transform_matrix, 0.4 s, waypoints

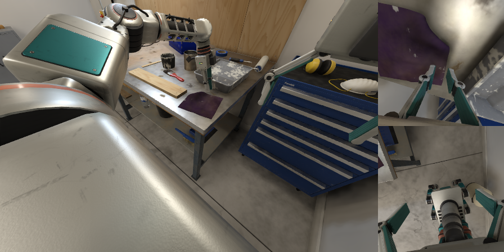R 419 6 1143, 0 0 -100, 0 -100 0, 144. L 696 401 935, 4 -26 -96, 98 20 -1, 28. Camera 132 53 1320, 50 45 -74, 67 -75 0
right matrix: 1.000 0.000 -0.001 0.419 0.000 -1.000 0.000 0.006 -0.001 0.000 -1.000 1.143; gripper: 0.144
left matrix: -0.194 0.980 0.043 0.696 0.945 0.198 -0.259 0.401 -0.263 -0.010 -0.965 0.935; gripper: 0.028

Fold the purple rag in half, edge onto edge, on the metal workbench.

right matrix: 1.000 -0.001 -0.001 0.419 -0.001 -1.000 0.000 0.005 -0.001 0.000 -1.000 1.143
left matrix: -0.225 0.973 0.058 0.696 0.939 0.232 -0.252 0.406 -0.259 -0.002 -0.966 0.900
